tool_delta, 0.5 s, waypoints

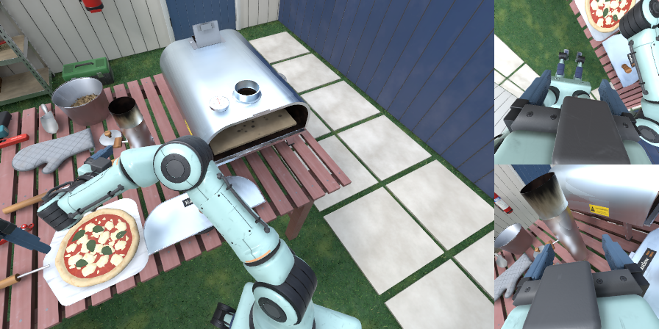R -347 555 422, 20 35 92, 95 15 -26, 94. L -316 348 56, 0 100 0, 32 0 95, 94. Camera 790, 0 82 58, 100 0 0

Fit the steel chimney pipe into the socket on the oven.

R495475526518531480500 L500500500
